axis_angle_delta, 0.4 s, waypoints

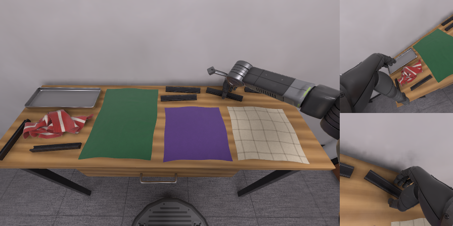R 630 -271 842, 0 0 -100, 94 -35 0, 44, tips 15 17 124, 21 76 125, 4 76 125, -12 77 122, -27 79 109. L 303 428 1181, 0 0 -100, -100 0 0, 96, tips 15 12 123, 21 -106 124, 4 -106 125, -13 -107 122, -28 -104 102. Base. Head 0 50. Camera 88 1 1377, 61 0 -79, 0 -100 0

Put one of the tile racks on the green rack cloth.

right position: 0.0 -0.1 -0.9; rotation: 0.40 -0.60 -0.69 0.1; gripper: 4.4; thumb: 0.0 0.0 0.0; index: 0.0 0.0 0.0; middle: 0.0 0.0 0.0; ring: 0.0 0.0 0.0; little: 0.0 0.0 0.0
left position: 0.0 0.0 0.0
base: 0.0 0.0 0.0
